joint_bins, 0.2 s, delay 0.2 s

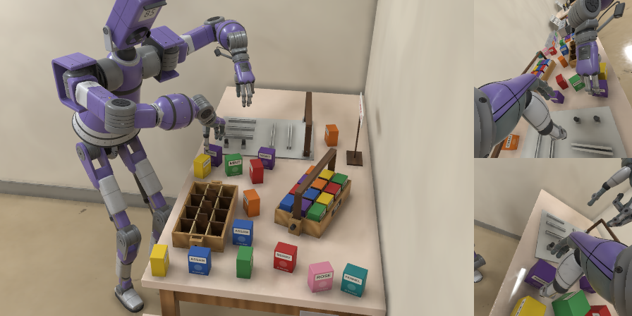R joints 117 13 -100 98 109 -47 -32, 381 141 94, 0 0 -100, -31 95 0, 74, tips 15 2 124, 24 91 125, 6 91 125, -10 40 66. L joints 99 103 -60 134 98 -59 7, 371 310 213, 2 -1 -100, -89 45 -2, 74, tips 15 -2 125, 24 -91 126, 6 -91 125, -10 -40 66. Torso joints 434. Base. Camera 1619 -986 1064, -60 60 -53, 71 70 0

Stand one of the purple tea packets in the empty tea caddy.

128 128 128 128 128 128 128 195 128 128 128 128 128 128 128 128 128 128 128 128 129 136 127 126 133 128 120 198 128 128 128 128 128 128 128 128 128 128 128 128 128 128 128 128
